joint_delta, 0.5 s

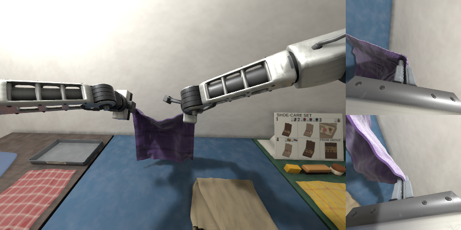R joints 125 17 -127 99 -118 60 12, 592 -93 1149, 79 -12 -60, 60 -9 80, 3. L joints 114 40 -116 97 -122 45 158, 631 167 1148, 79 -12 -60, 59 -9 80, 3. Torso joints 483. Base. Head -2 28. Camera 131 -4 1384, 88 -3 -47, -4 -100 0

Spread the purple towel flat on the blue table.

R413461511359397450478497 L416482549389395456520497 B500500500
